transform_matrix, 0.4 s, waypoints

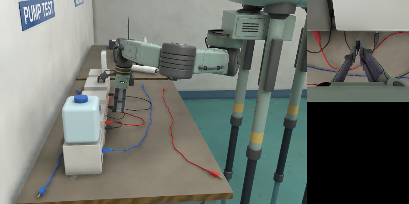R 623 -6 52, 12 2 -99, 14 -99 0, 9. Base. Camera 458 1096 512, 2 -93 -36, -100 -3 2
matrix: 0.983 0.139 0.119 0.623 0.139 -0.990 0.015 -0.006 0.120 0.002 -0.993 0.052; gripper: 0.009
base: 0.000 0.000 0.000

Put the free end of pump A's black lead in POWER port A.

matrix: 0.982 0.138 0.130 0.643 0.136 -0.991 0.019 -0.004 0.131 -0.001 -0.991 0.051; gripper: 0.000
